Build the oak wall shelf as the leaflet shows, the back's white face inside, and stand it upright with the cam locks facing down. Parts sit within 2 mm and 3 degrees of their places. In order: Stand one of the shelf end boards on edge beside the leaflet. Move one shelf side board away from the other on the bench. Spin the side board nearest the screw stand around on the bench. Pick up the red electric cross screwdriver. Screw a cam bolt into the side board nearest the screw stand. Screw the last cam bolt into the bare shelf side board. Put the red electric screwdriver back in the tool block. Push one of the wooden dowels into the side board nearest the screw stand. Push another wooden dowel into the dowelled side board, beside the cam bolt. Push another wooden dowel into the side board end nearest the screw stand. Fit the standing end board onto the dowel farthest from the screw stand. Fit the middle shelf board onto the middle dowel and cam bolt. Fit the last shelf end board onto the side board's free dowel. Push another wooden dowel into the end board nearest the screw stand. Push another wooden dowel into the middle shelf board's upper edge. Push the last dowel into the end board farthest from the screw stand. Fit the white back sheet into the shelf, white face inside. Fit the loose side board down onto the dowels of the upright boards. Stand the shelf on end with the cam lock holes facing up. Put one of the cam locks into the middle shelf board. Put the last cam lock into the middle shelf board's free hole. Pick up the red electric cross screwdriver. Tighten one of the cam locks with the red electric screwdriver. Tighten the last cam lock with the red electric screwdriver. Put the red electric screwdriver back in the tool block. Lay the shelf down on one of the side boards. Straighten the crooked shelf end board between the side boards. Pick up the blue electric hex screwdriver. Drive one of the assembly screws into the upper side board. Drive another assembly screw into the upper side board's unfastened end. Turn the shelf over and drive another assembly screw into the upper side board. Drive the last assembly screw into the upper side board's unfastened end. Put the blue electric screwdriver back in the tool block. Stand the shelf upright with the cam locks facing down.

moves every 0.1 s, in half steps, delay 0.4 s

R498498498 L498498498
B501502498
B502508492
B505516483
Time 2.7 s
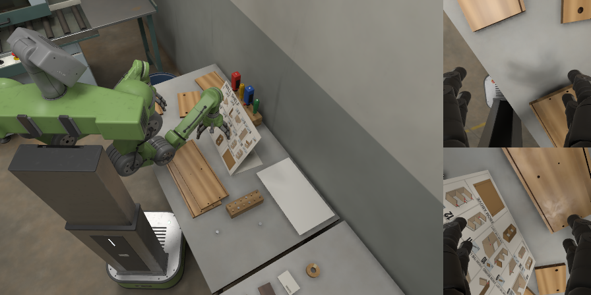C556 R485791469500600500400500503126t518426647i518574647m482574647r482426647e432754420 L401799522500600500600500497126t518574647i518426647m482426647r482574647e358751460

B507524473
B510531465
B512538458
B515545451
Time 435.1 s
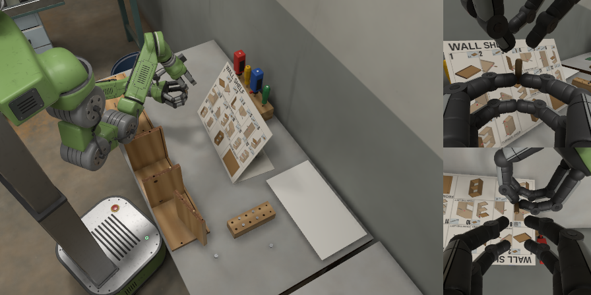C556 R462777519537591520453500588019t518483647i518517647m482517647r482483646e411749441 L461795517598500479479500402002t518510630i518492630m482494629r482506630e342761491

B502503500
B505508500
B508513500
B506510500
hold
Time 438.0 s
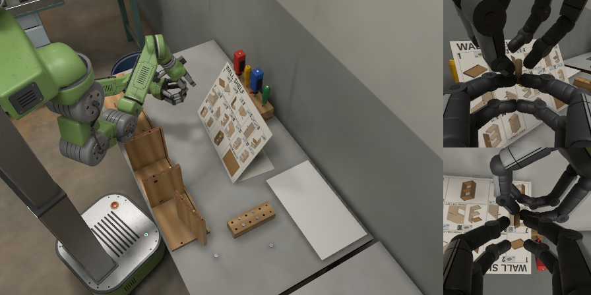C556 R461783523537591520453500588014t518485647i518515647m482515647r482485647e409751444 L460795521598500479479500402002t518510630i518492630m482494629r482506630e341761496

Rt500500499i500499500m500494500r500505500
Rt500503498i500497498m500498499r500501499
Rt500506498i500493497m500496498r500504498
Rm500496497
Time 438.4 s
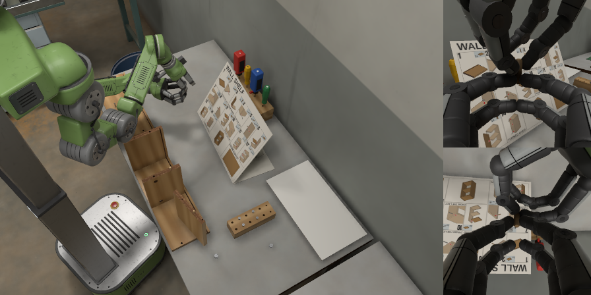C556 R461783523537591520453500588005t518490647i518510647m482509647r482491647e409751444 L460795521598500479479500402002t518510630i518492630m482494629r482506630e341761496

hold
hold
hold
hold
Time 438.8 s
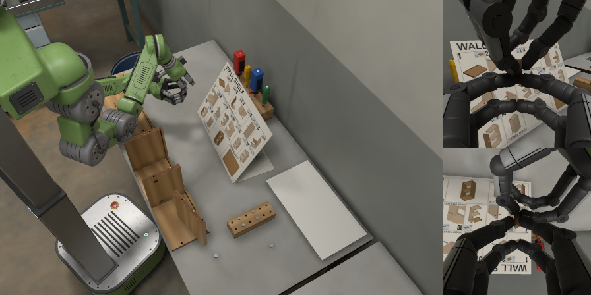C556 R461783523537591520453500588004t518490647i518510647m482506646r482493646e409751444 L460795522598500479479500402002t518510630i518492630m482494629r482506630e341761496

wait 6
Lt500498499i500503498m500502499r500498499
Lt500501500i500501500m500501500r500499500
Li500499500m500499500r500501500
Lt500502500i500498500m500498500r500502500
Lt500503500i500497500m500497500r500503500
Lt500503500i500496500m500497500r500503500
Lt500508500i500491500m500490500r500510500
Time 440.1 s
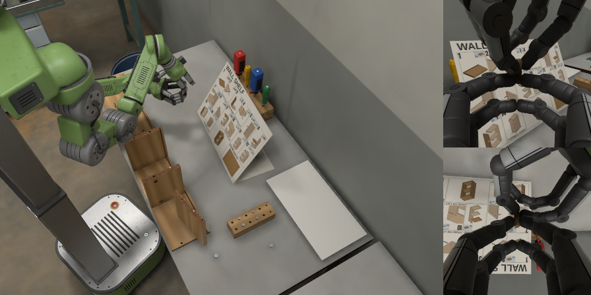C556 R461783523537591520453500588004t518490647i518510647m482506646r482493646e409751444 L460795522598500479479500402003t518510630i518491630m482493630r482507630e341761496

Lt500511501i500488500m500487500r500513500
Lt500508501
Lt500504500m500493501
hold
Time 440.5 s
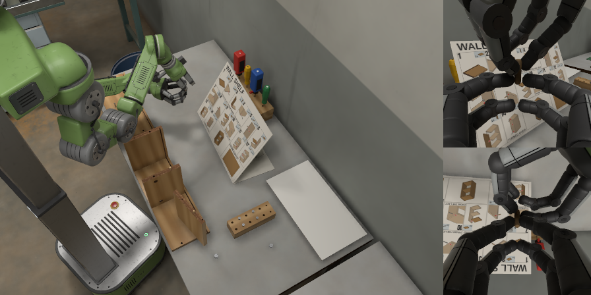C556 R461783523537591520453500588004t518491647i518510647m482506646r482493646e409751444 L460795522598500479479500402010t518514630i518488630m482490630r482510630e341761496

hold
hold
hold
hold
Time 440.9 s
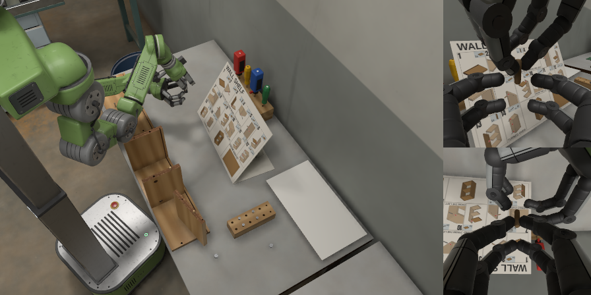C556 R461783523537591520453500588004t518491647i518510647m482506646r482493646e409751444 L460795522598500479479500402030t518523631i518477630m482478631r482522630e341761496

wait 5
R498482498 L484498502
R498464498 L470498504
R498456498 L464500506
R498462498 L464498506
R500476498 L464498506
L466498504
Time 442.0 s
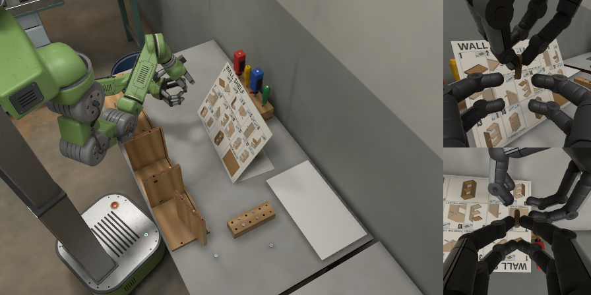C556 R461781523537591520453500588004t518491647i518510647m482506646r482493646e410751444 L458795522598500479479500402031t518523631i518477630m482477631r482522630e340761495

L466500506
L468500506
R498498498 L480498502
hold
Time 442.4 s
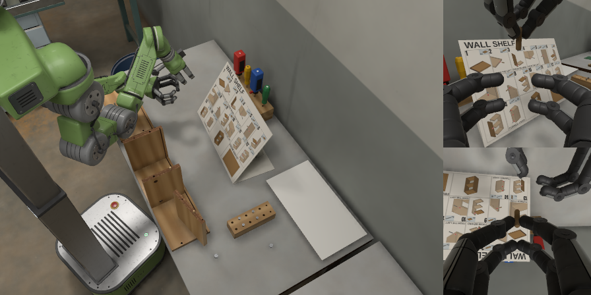C556 R461774523537591520453500588004t518491647i518510647m482506646r482493646e410748445 L450795524598500479479500402031t518523631i518477630m482477631r482522630e335761493

hold
hold
hold
R484504476502502494500 L498500498
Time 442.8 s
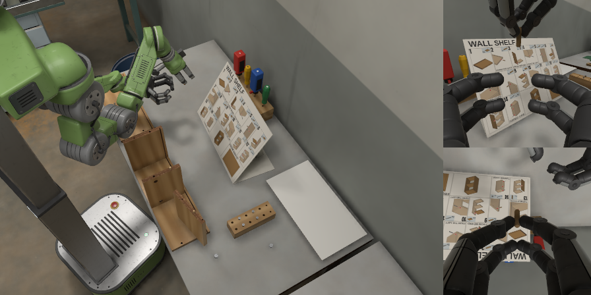C556 R461774523537591520453500588004t518491647i518510647m482506646r482493646e410748446 L445795525598500479479500402031t518523631i518477630m482477631r482522630e332762491

R468508454504502490500
R463508448506502490500
R470508454504504490500
R468510452504504488500
R463512448504504488500
R465512448504504488500
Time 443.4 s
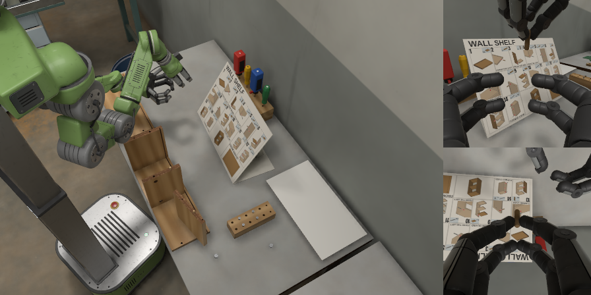C556 R458776519540589521454501589004t518491647i518510647m482506646r482493646e407750440 L445795525598500479479500402031t518523631i518477630m482477631r482522630e332762491

R465512448504504490500
R457512434504502492500
R445514417502502494500
R441516409498500504500e491498406 Le500498500
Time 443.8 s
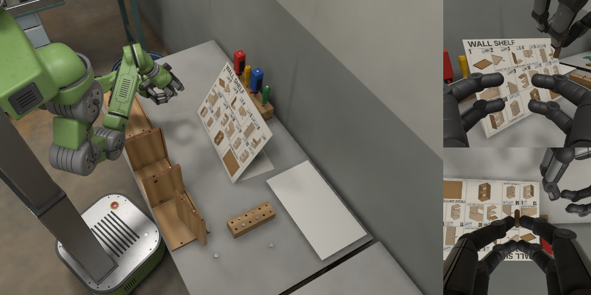C556 R451777508548585523456501590004t518491647i518510647m482506646r482493646e401754426 L445795525598500479479500402031t518523631i518477630m482477631r482522630e332762491

R445514411494496514500e495504422 Le500496500
R457510430492496516500
R470508450490496516500
R474506458490496516500
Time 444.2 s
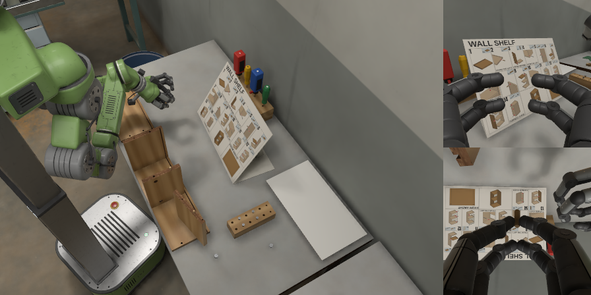C556 R442780495554581524458501591004t518491647i518510647m482506646r482493646e397755407 L445795525598500479479500402031t518523631i518477630m482477631r482522630e332762491

R474506460492496516500
R482502474494496512500
R494500490
hold
